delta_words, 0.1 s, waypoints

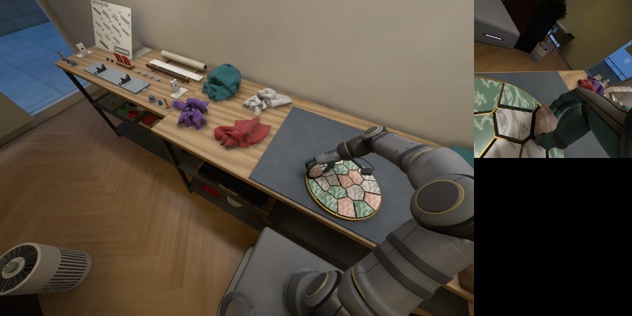R 307 579 342, 0 100 0, -99 0 16, 42, tips 12 10 105, 18 66 105, 3 64 105. Base. Camera 636, 0 82 57, 100 0 0

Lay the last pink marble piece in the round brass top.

R left 4 ccw 1 tipright 5 close 14t501511499i499492499m500496499 B500500500
